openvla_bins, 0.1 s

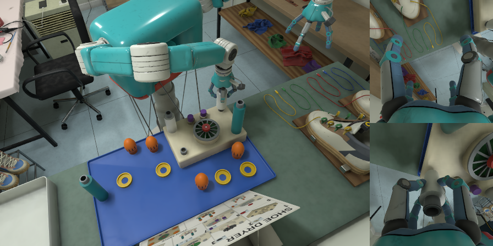R 151 -112 920, 10 60 80, -99 0 12, 32, tips 0 -22 122, 24 0 122, 0 24 122, -22 0 122. L 424 -295 784, 9 60 80, -71 60 -37, 126, tips 0 73 123, 73 0 123, 0 -73 123, -73 0 123. Base. Camera 1631, -9 -60 -80

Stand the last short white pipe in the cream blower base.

128 130 131 128 128 128 35 128 128 128 128 128 128 128 128 128 128 128 128 128 128 128 128 128 128 255 128 128 128 128 128 128 128 128 128 128 128 128 128 128 128
